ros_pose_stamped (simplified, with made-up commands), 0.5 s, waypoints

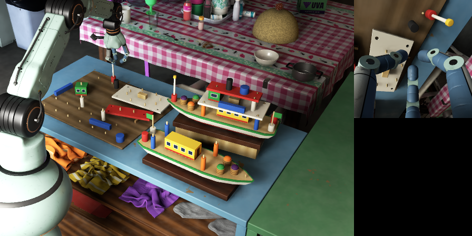R 655 164 169, 18 7 -98, 98 -9 18, 19, tips 0 -18 147, 15 9 147, -15 9 146. Base. Camera -726 -1010 1124, 70 43 -57, 54 -84 3
pose: {position: {x: 0.6545, y: 0.1645, z: 0.1689}, orientation: {x: 0.731, y: 0.675, z: 0.092, w: 0.035}}
gripper: {position: 0.0190}
thumb: {thumb_x: 0.0000, thumb_y: -0.0176, thumb_z: 0.1467}
index: {index_x: 0.0148, index_y: 0.0088, index_z: 0.1468}
middle: {middle_x: -0.0153, middle_y: 0.0089, middle_z: 0.1464}
base: {forward: 0.0000, left: 0.0000, turn_left: 0.000}

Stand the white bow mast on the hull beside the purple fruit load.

pose: {position: {x: 0.7054, y: 0.2350, z: 0.1468}, orientation: {x: 0.751, y: 0.651, z: 0.108, w: 0.035}}
gripper: {position: 0.0188}
thumb: {thumb_x: 0.0000, thumb_y: -0.0171, thumb_z: 0.1469}
index: {index_x: 0.0147, index_y: 0.0086, index_z: 0.1465}
middle: {middle_x: -0.0156, middle_y: 0.0091, middle_z: 0.1465}
